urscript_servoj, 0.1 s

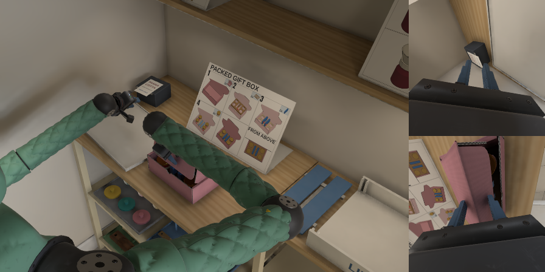R joints 67 31 -78 103 45 -95 1, 820 -68 144, 39 -17 -91, -83 37 -42, 48. L joints 42 27 -37 85 16 -51 81, 1042 228 146, 86 -8 -51, -33 68 -66, 26. Torso joints 812. Base. Camera -239 -563 1225, 71 27 -65, 36 -93 0
servoj([1.1633, 0.5346, -1.3593, 1.7913, 0.7817, -1.6553, 0.0259]) # right
rq_move(143) # right
servoj([0.7284, 0.4743, -0.6456, 1.4774, 0.2810, -0.8977, 1.4204]) # left
rq_move(195) # left
set_torso([0.812])
set_base([0.000, 0.000, 0.0000])

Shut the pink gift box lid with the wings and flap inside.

servoj([1.1629, 0.5343, -1.3614, 1.7904, 0.7767, -1.6543, 0.0265]) # right
rq_move(144) # right
servoj([0.7460, 0.4293, -0.5899, 1.3897, 0.2702, -0.8771, 1.5093]) # left
set_base([0.000, 0.000, -0.0001])
